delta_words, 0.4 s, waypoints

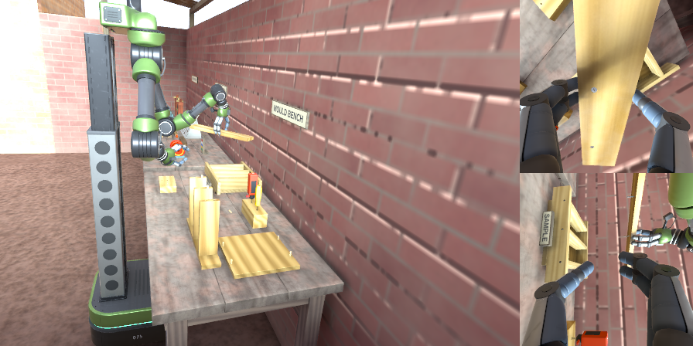R -362 493 1706, 57 5 82, 1 -100 6, 36, tips 0 -27 146, 12 25 146, -12 26 147. L -192 396 1922, -4 100 1, 44 1 90, 68, tips 0 43 145, 12 -43 146, -12 -43 146. Base. Camera 745, 3 31 95, 100 -8 0

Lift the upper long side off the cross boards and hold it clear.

R right 0 open 1t500500500i500500500m500500500 L up 1 away 1 close 15t500464492i500531492m500531493 B502509506
